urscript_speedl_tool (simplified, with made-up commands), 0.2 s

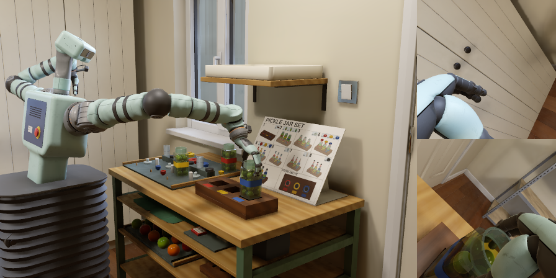R 142 382 1384, 0 100 0, 54 0 -84, 52, tips 13 8 104, 18 73 106, 3 73 105. L -684 178 2162, 0 100 0, 26 -1 -97, 81, tips 13 10 103, 18 -89 104, 3 -90 105. Base. Camera 525, 0 19 98, 100 1 0

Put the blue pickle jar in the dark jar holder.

right: speedl(in_tool([0.003, 0.000, 0.029, 0.00, 0.00, 0.00]), a=5)
right: rq_move(136)
right: set_thumb([0.000, 0.000, 0.000])
right: set_index([0.000, 0.000, 0.000])
right: set_middle([0.000, 0.000, 0.000])
left: speedl(in_tool([0.000, 0.000, 0.000, 0.00, 0.00, 0.00]), a=5)
left: rq_move(0)
left: set_thumb([0.000, 0.000, 0.000])
left: set_index([0.000, 0.000, 0.000])
left: set_middle([0.000, 0.000, 0.000])
set_base([0.000, 0.000, 0.00])
